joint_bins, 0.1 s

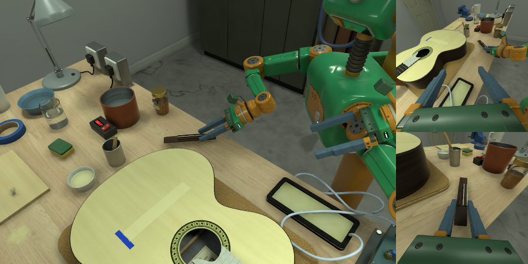R joints 77 16 -90 113 -165 93 90, 482 1 31, 88 6 -47, 7 -100 -1, 27. L joints 35 85 76 144 -42 114 57, 213 232 212, 85 -15 -50, -19 -98 -4, 80. Torso joints 726. Camera 469 706 700, 3 -73 -68, -100 2 -6

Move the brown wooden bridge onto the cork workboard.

128 128 128 128 128 128 128 0 128 128 128 128 128 128 128 255 128
